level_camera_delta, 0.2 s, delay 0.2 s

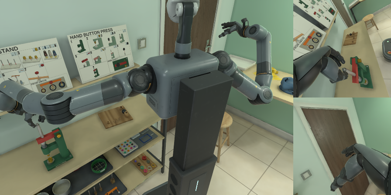R 472 309 1237, -76 42 49, 40 -29 87, 96, tips 17 -13 122, 29 106 123, 6 107 125, -18 107 121. L -558 629 745, -1 100 0, -35 0 -94, 28, tips 17 -24 123, 26 -69 124, 6 -69 125, -13 -40 66. Base. Camera 946, -1 54 84, 100 1 0

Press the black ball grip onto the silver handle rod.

R501500500 L543493554502499497513t500507500i501494500m500494500r500500501 B500500500
